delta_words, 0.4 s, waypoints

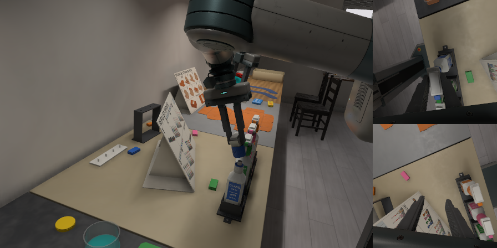R 242 238 1122, -10 99 12, 63 15 -76, 51. L 179 305 698, 32 94 -12, -85 34 41, 27. Base. Camera 563, 3 36 93, 100 -9 0

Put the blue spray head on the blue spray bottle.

R right 0 tipaway 0 L right 1 down 24 tipaway 0 close 27 B500500500
